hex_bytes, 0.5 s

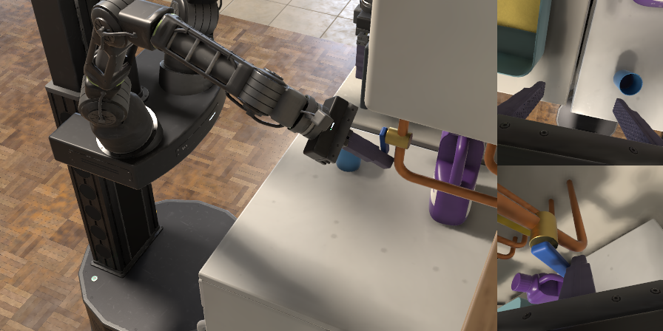R 214 886 978, 83 55 -9, -42 50 -76, 0. L 255 992 1454, 0 100 0, -46 0 -89, 110. Camera 1209, -2 67 74, 100 4 0

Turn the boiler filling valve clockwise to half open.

7FA7B07F78D2805914FF5806812807800800805000
